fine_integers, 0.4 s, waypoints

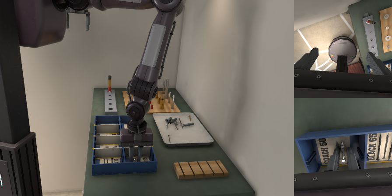R -33 -472 19, 0 1 -100, -39 92 1, 16. L 510 35 396, 0 0 -100, 0 -100 0, 110. Base. Camera -765 -666 571, 90 20 -37, 24 -97 6
-3308,-47197,1899,6296,-30756,-122,1559,51037,3507,39626,-31390,3,37,11000,0,0,0

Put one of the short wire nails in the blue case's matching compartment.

-3236,-47274,4399,6122,-30744,-51,1299,51041,3503,39641,-31398,1,18,11000,-9,20,11
